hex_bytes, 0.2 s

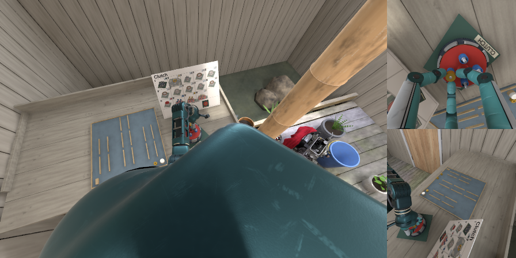R -15 791 438, 0 100 -1, -65 0 -76, 23, tips 0 -21 152, 17 10 152, -16 9 152. Base. Head -53 63. Camera 885, 0 89 46, 100 0 0

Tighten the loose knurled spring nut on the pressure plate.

8007FA8038057FD3EDD5880080080080E81080A7F380880D800800800800800
